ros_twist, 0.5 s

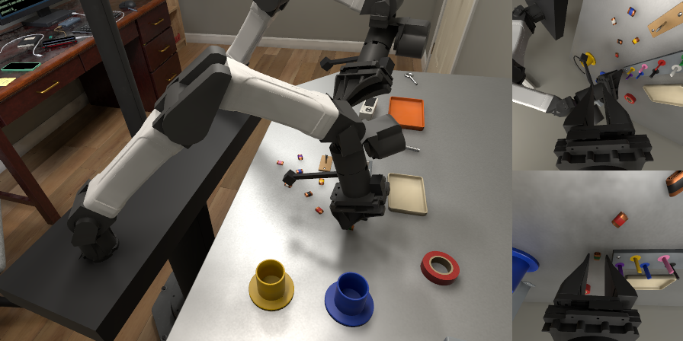R 491 -52 821, 33 -2 -94, 6 100 0, 28. L 422 113 986, -12 -81 -58, 48 46 -74, 17. Camera 517 -544 1389, -31 68 -66, 93 36 -6

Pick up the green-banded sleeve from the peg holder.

right_twist: {linear: {x: -0.001, y: -0.001, z: -0.016}, angular: {x: 0.00, y: 0.01, z: 0.00}}
right_gripper: {position: 0.026}
left_twist: {linear: {x: 0.000, y: 0.000, z: 0.000}, angular: {x: 0.00, y: 0.00, z: 0.00}}
left_gripper: {position: 0.017}
